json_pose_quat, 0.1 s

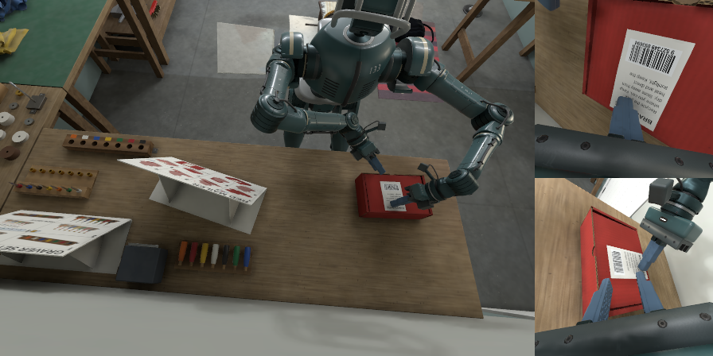R 390 122 133, 56 66 -50, 66 1 75, 36. L 505 183 92, 8 -51 -86, 0 86 -51, 0. Base. Camera 755 -283 906, -38 1 -93, -3 100 2
{"right": {"position": [0.390, 0.122, 0.133], "rotation": [0.045, 0.498, 0.707, 0.500], "gripper": 0.036}, "left": {"position": [0.505, 0.183, 0.092], "rotation": [0.037, -0.011, 0.964, -0.263], "gripper": 0.000}, "base": [0.000, 0.000, 0.000]}

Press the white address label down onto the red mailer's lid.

{"right": {"position": [0.383, 0.089, 0.149], "gripper": 0.043}, "left": {"position": [0.485, 0.183, 0.097], "rotation": [0.038, -0.011, 0.964, -0.262]}}
